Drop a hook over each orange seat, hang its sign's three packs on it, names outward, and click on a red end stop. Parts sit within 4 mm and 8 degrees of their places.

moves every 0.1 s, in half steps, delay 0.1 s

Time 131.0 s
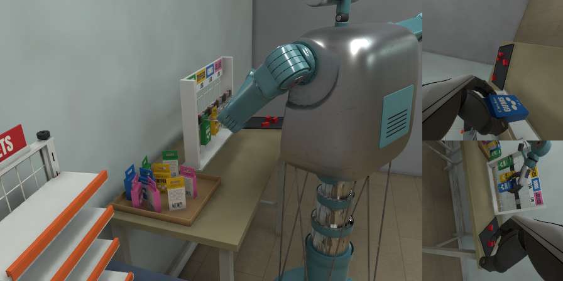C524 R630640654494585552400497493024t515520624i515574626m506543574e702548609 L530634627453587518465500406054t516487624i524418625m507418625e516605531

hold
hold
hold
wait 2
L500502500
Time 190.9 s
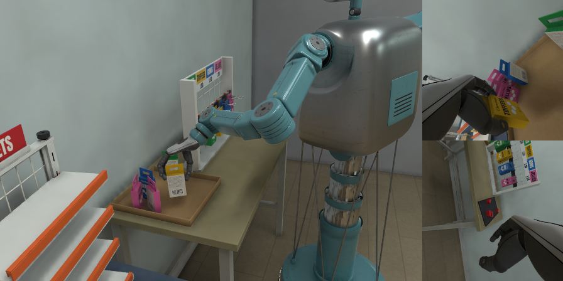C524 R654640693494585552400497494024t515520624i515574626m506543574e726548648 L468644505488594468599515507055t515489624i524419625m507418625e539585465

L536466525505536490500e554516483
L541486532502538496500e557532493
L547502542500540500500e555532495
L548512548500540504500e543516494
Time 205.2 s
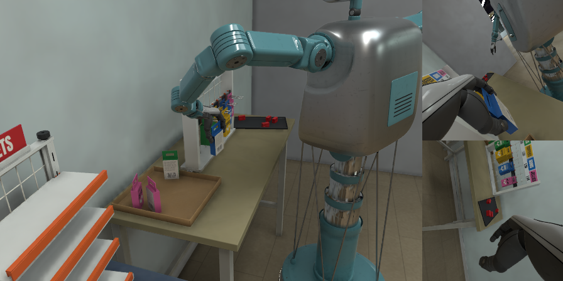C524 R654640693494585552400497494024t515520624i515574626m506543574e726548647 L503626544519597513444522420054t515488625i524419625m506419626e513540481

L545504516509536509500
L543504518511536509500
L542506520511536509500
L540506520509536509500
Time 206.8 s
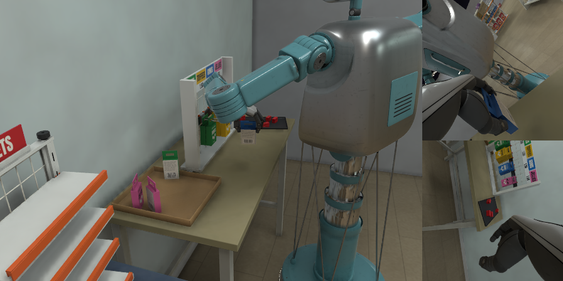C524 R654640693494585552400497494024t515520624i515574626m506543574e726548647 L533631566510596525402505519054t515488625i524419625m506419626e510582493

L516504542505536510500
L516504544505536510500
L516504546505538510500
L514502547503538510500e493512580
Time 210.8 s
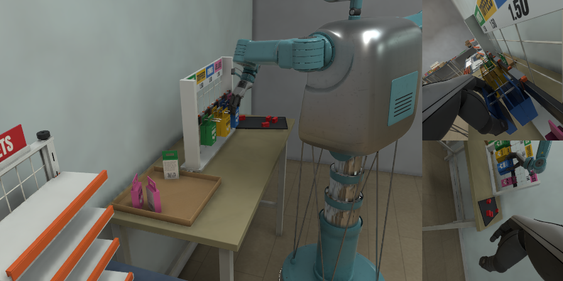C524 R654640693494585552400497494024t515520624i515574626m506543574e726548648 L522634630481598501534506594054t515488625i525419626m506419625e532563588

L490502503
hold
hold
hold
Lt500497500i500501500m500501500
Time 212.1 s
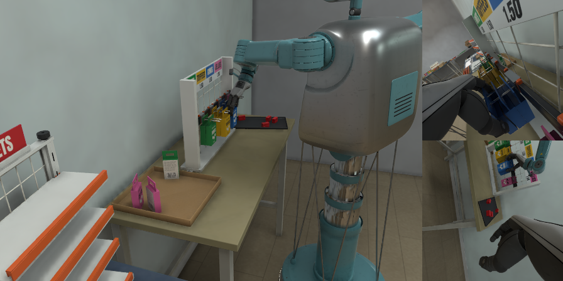C524 R654640693494585552400497494024t515520624i515574626m506543574e726548648 L520634630480598501534506594063t515492625i524415626m507415626e533564588

hold
hold
hold
L521496492
L543490486t500499500i500501500m500501500
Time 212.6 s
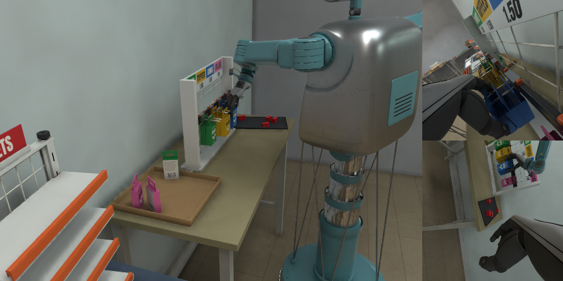C524 R654640693494585552400497494024t515520624i515574626m506543574e726548648 L520634630480598501534506594069t515495625i524411626m507411626e533564588

L556486479504496498500t500497500m500502500
L556486475508492497500t500499500m500501500e479476488
L540488473515484491500t500497500m500502500
L524490474521476488500t500501500m500499500
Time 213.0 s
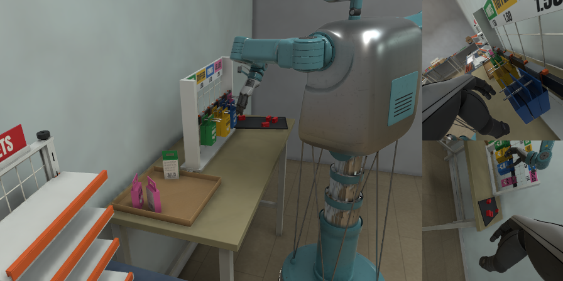C524 R654640693494585552400497494024t515520624i515574626m506543574e726548648 L532631626482598505531501595066t515493625i524412626m507412626e529560587

L513490471523470486500
L507490466521470486500m500499500
L503488464521470486500
L501488462521470486500
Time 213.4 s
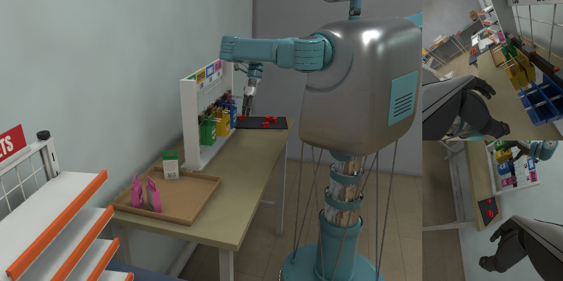C524 R654640693494585552400497494024t515520624i515574626m506543574e726548647 L535629620488598518509483598067t515494625i524412626m507412626e519557578

L498490458519468486500
L494490455519468486500
L490490455517468485500
L488490453517468485500
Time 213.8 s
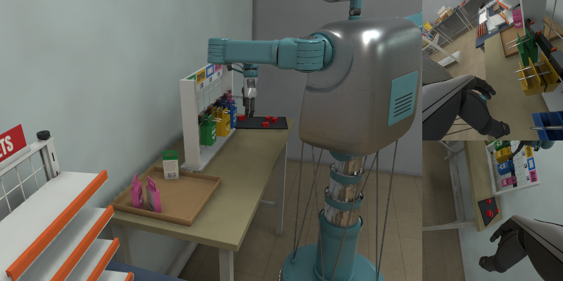C524 R654640693494585552400497494024t515520624i515574626m506543574e726548647 L534626611492595531484468593067t515494625i524412626m507412626e507556563

L486490453517468485500
L486490453517468487500
L484490450517468487500
L482490450517468487500
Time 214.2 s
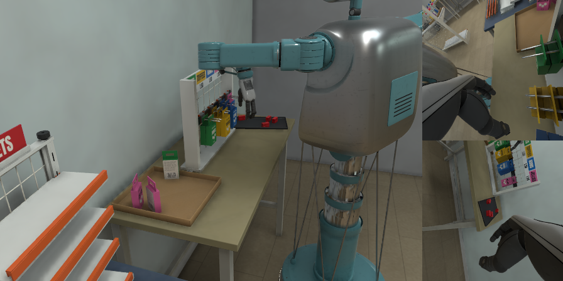C524 R654640693494585552400496494024t515520624i515574626m506543574e726548647 L531624602493591542460459582067t515494625i524412626m507412626e500556544

L480490450515468485500
L480492450515468485500
L478494450515466487500
L476494448515466489500
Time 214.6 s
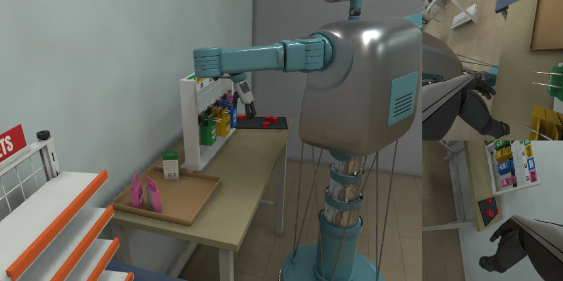C524 R654640693494585552400496494024t515520624i515574626m506543574e726548647 L527622591490586551438455564067t515494625i524412626m507412626e497557522

L474494448515466489500
L474494450515466487500
L472494449515466487500
L472494449515466489500
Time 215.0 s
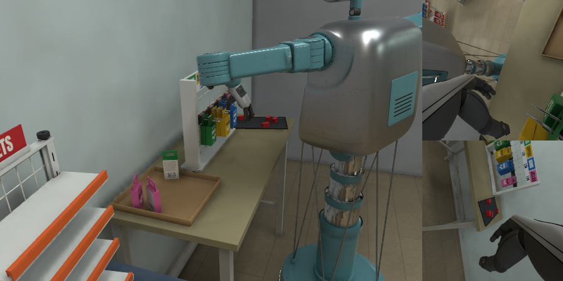C524 R654640693494585552400496494024t515520624i515574626m506543574e726548647 L521620581484581557420455541067t515494625i524412626m507412626e501557500

L472496449515466491500
L470496451515466491500
L470498451515466491500
L468498451515466491500
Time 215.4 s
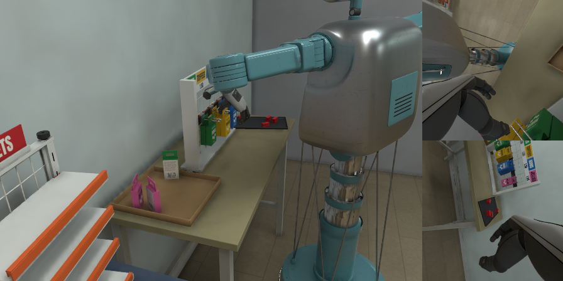C524 R654640693494585552400497494024t515520624i515574626m506543574e726548647 L515619570474576560410458514067t515494625i524412626m507412626e511556481

L468498451515464491500
L466500451513464491500
L466500451513464491500
L466500453513464493500e554496459
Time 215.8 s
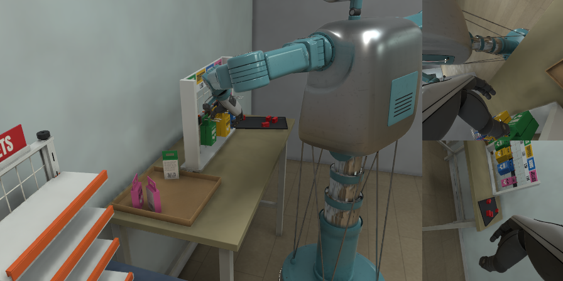C524 R654640693494585552400497494024t515520624i515574626m506543574e726548647 L507619560463572559408464486067t515494625i524412626m507412626e523553468

L466500453513464493500e553500463
L464500455513464493500e549500468
L462502455511464493500e544504474
L462502456511462493500
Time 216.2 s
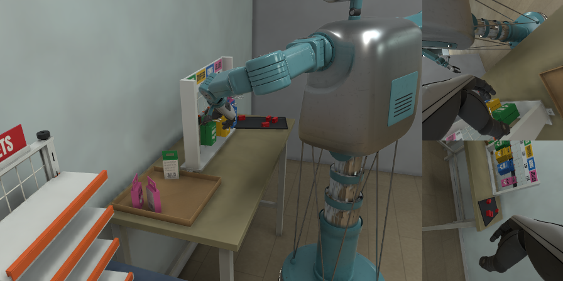C524 R654640693494585552400497494024t515520624i515574626m506543574e726548647 L499619550452568555413472458067t515494625i524412626m507412626e534552460

L462504456511462493500
L462504456510462495500
L462506456508462495500
L461506458509464493500
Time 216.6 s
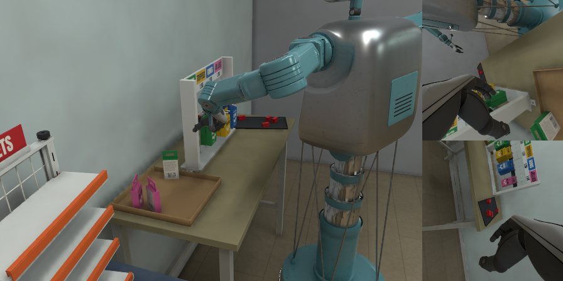C524 R654640693494585552400497494024t515520624i515574626m506543574e726548647 L491619540441567545427480434067t515494625i524412626m507412626e542553456

L459506458509464493500
L457506460506462495500e519510494
L459506460507462493500e517504493
L459506462507462493500e508498497
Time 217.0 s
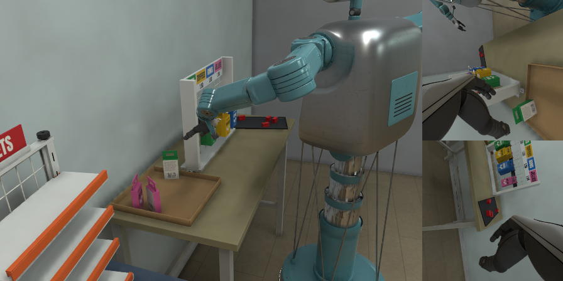C524 R654640693494585552400497494024t515520624i515574626m506543574e726548647 L482621531434568531447488416067t515494625i524412626m507412626e547554454

L457510462507462493500
L457512462507462493500
L457512464505462492500
L457510466505462492500
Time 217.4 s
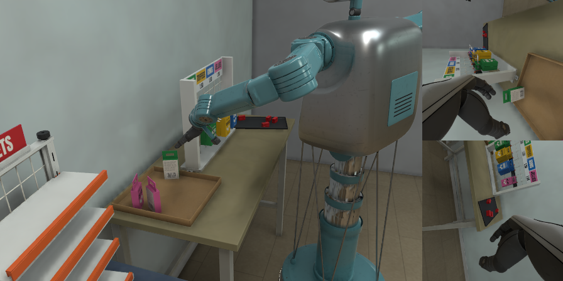C524 R654640693494585552400497494024t515520624i515574626m506543574e726548647 L473623522432571516472495404067t515494625i524412626m507412626e548554454

L457512466505462490500
L457514466505462490500
L457516468505462490500
L456516470505462490500
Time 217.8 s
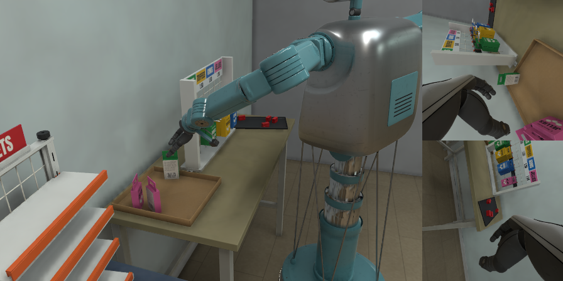C524 R654640693494585552400497494024t515520624i515574626m506543574e726548647 L463626514435576500500499400067t515494625i524412626m507412626e543550456

L458518470503462490500
L460520472503462490500
L462522475503462488500
L462524475503464488500
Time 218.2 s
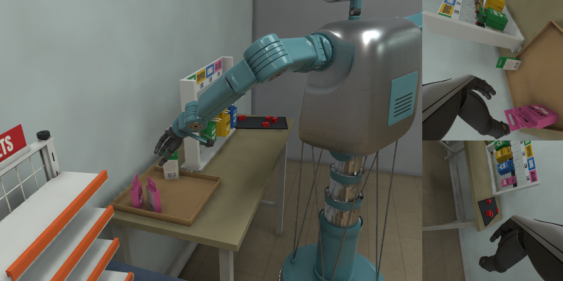C524 R654640693494585552400497494024t515520624i515574626m506543574e726548647 L455630508443581485528501404067t515494625i524412626m507412626e534544461

L466528479503464490500
L473530484503466490500
L487520491503478494500
hold
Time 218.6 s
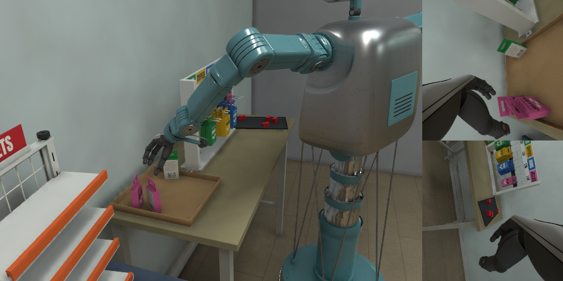C524 R654640693494585552400497494024t515520624i515574626m506543574e726548647 L449636503455585474551500414067t515494625i524412626m507412626e524541469

L500500500
hold
L500502500
L498510498500494498500
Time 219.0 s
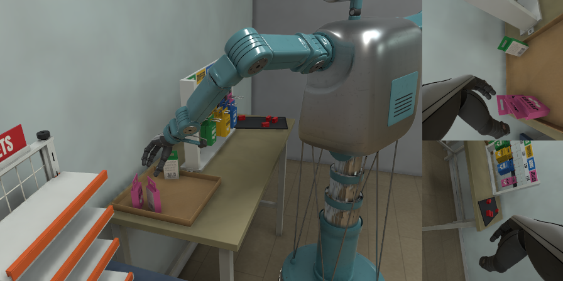C524 R654640693494585552400497494024t515520624i515574626m506543574e726548647 L449636503455585474552501415067t515494625i524412626m507412626e523542470

L494516497500486496500
L496514498
L498506500500496498500
L500500500
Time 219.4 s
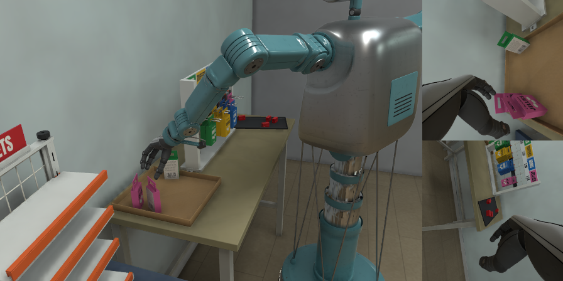C524 R654640693494585552400497494024t515520624i515574626m506543574e726548647 L448639503459586471557500418067t515494625i524412626m507412626e521542471

hold
hold
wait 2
L500498502
hold
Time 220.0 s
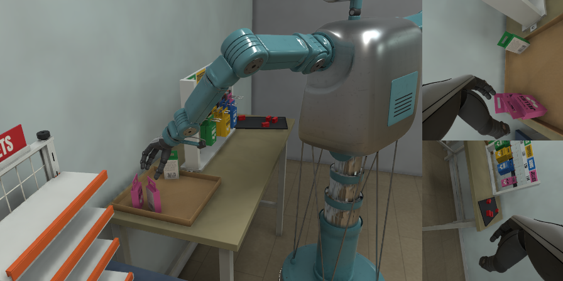C524 R654640693494585552400497494024t515520624i515574626m506543574e726548647 L448639503459587471557500418067t515494625i524412626m507412626e521542472

hold
hold
L498514500
L498532500
L498550500
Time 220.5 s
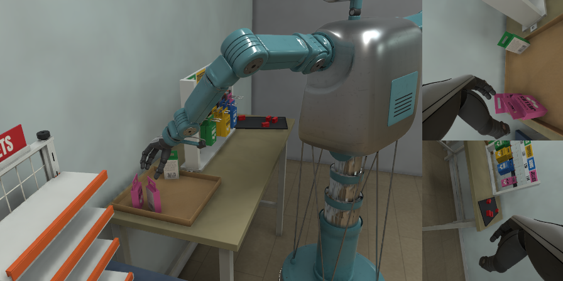C524 R654640693494585552400497494024t515520624i515574626m506543574e726548647 L448640503459587471557500418067t515494625i524412626m507412626e520543472

L498560500
L500558500
L500550500t500499500i500502500m500503500
L500540498i499500500m500501500
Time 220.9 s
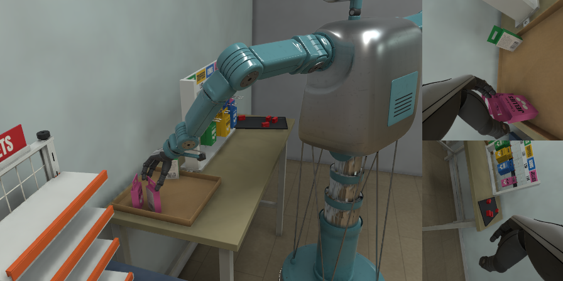C524 R654640693494585552400497494024t515520624i515574626m506543574e726548647 L448651503459587471557500418067t515494625i524412626m507412626e518552473

L500532500t500495500i500501500m500503500
L502518500t500501500i500499500m500500499
Lt500497500i500502500m500503500
Lt500500499i500501500m500501500
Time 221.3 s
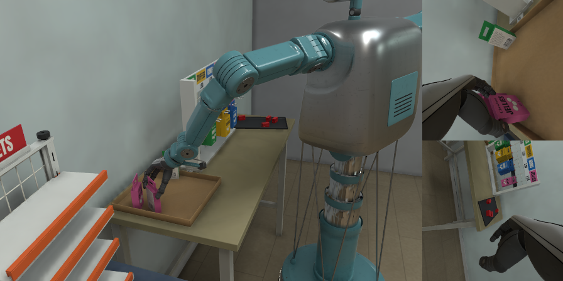C524 R654640693494585552400497494024t515520624i515574626m506543574e726548647 L448658503459587471557500418063t515492625i524413626m507414625e515556476

Lt500498500i500500499
Lt500495500i500502500m500503500
Li500504500m500505500
Li500506500m500505500
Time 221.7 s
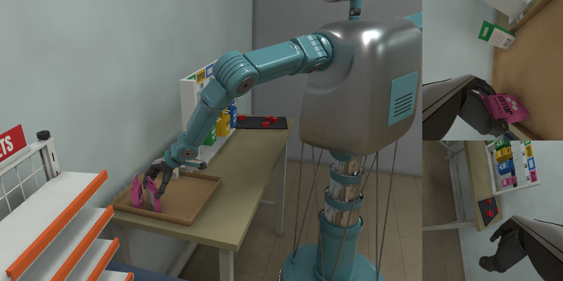C524 R654640693494585552400497494024t515520624i515574626m506543574e726548647 L448658503459587471557500418058t515489625i524415625m506417625e515556476

Lt500501500m500500499
Li500505500m500499500
Lt500497500i500501500m500502500
Lt500493500m500504500
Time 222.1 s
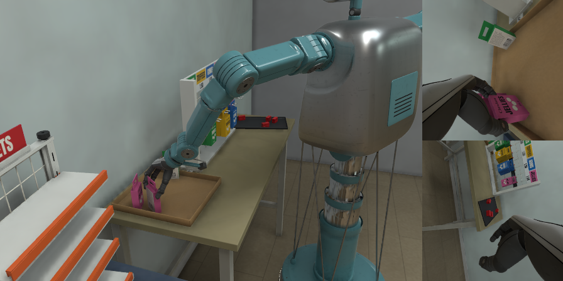C524 R654640693494585552400497494024t515520624i515574626m506543574e726548647 L448658503459587471557500418056t515490625i524419625m506418625e515556476

hold
Li500501500
Li500502500
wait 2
L500480500
L500458500500502500500
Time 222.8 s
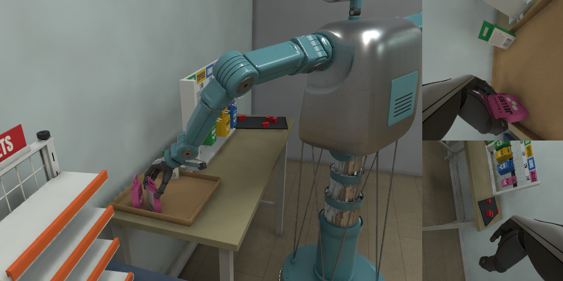C524 R654640693494585552400497494024t515520624i515574626m506543574e726548647 L448658503459587471557500418054t515488625i524419625m506419625e515556476

L508432503496508504500
L519420512491514507500
L544436530489524509500
L568466548491532507500
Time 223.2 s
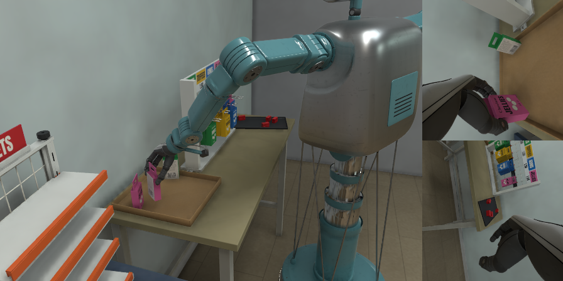C524 R654640693494585552400497494024t515520624i515574626m506543574e726548647 L451643504454584471551498414054t515488625i524419625m506419625e520547471

L581496559494536505500
L585516564496534504500
L582524569500534500500
L582526571502534496500
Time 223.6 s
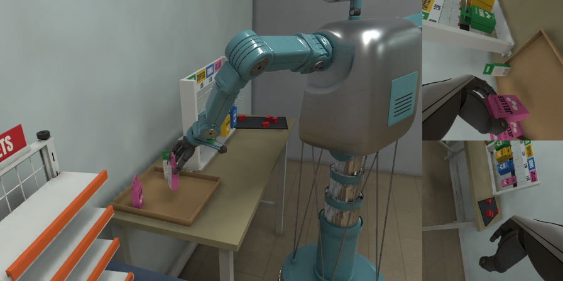C524 R654640693494585552400497494024t515520624i515574626m506543574e726548647 L467643517444581480528496404054t515488625i524419625m507419625e523543469

L580524573505532494500
L578520577505532492500
L573514579505532492500
L571512581505530490500
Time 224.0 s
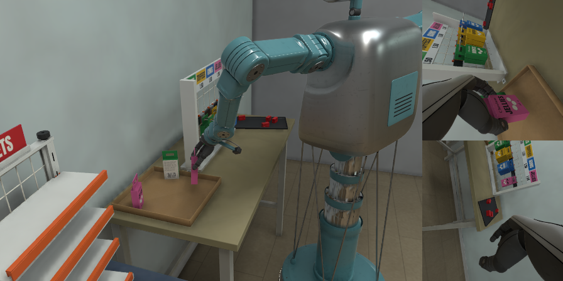C524 R654640693494585552400497494024t515520624i515574626m506543574e726548647 L484648534445583496504498400054t515488625i524419625m507419625e521547471

L569508584505528490500
L567504586505526492500
L565500588503524492500
L564496590503524492500
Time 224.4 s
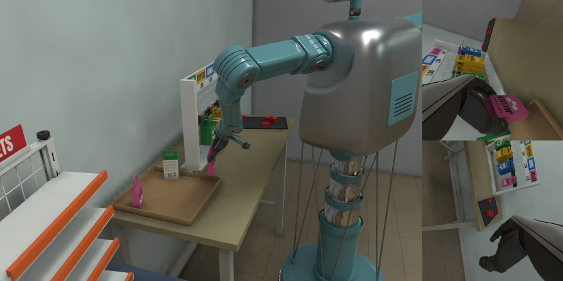C524 R654640693494585552400497494024t515520624i515574626m506543574e726548647 L499649552450586509484501401054t515488625i524419625m507419625e516553475

L562492592503522492500
L560490594503520492500
L556488595503518494500
L556488595503516494500
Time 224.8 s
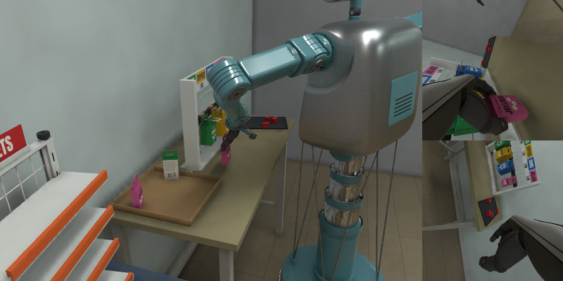C524 R654640693494585552400497494024t515520624i515574626m506543574e726548647 L512648572457589517469504405054t515488625i524419625m507419625e511562482

L554486595503514494500
L552484597500512496500
L550482599500510498500t501495500i499502500e478546590
L549480601500510498500
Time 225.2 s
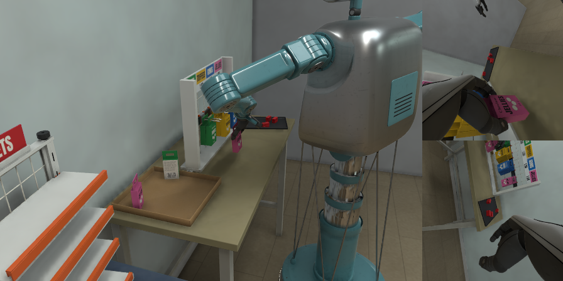C524 R654640693494585552400497494024t515520624i515574626m506543574e726548647 L524645593462590522461505408054t515488625i524419625m507419625e506574496

L547480601500508498500
L545480600500506500500
L543478600
L541478602
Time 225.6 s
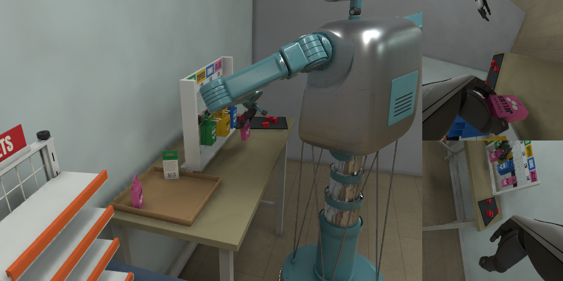C524 R654640693494585552400497494024t515520624i515574626m506543574e726548648 L534641614463590523456505410054t516488625i523418625m506419625e503583518

L537478604500500504500e514514616
L531476605499498506500e522504616
L523478606499492508500e530500611
L513478602499488508500
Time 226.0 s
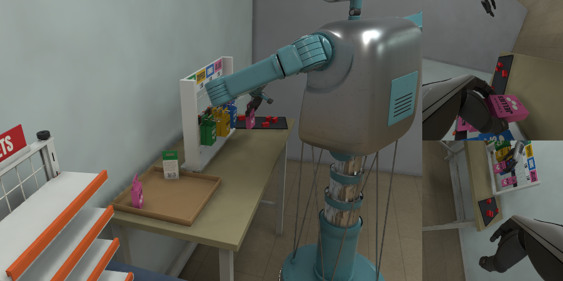C524 R654640693494585552400497494024t515520624i515574626m506543574e726548647 L541636636460589522457503410054t516488625i523418625m506419625e507586542

L497484580499488508500
L483490555501488508500
L484496525501492506500
L493498507t499495499i500502500
